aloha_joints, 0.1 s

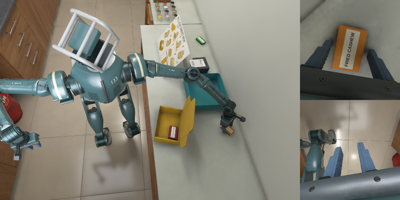R joints 71 112 -70 131 97 -88 20, 247 -436 143, -1 0 -100, 1 -100 0, 30. L joints 76 71 -96 41 107 -49 -11, 485 712 20, 38 16 -91, 37 -93 0, 71. Torso joints 349. Base. Camera 684 3 1142, -44 22 -87, 35 94 6
[1.321, 1.233, -1.682, 0.724, 1.859, -0.858, -0.191, 0.65, 1.238, 1.947, -1.215, 2.293, 1.693, -1.533, 0.357, 0.27, 0.349, 0.000, 0.000, 0.000]

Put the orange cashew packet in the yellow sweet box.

[1.321, 1.233, -1.682, 0.724, 1.859, -0.858, -0.191, 0.43, 1.238, 1.947, -1.215, 2.293, 1.693, -1.533, 0.357, 0.27, 0.349, 0.000, 0.000, 0.000]
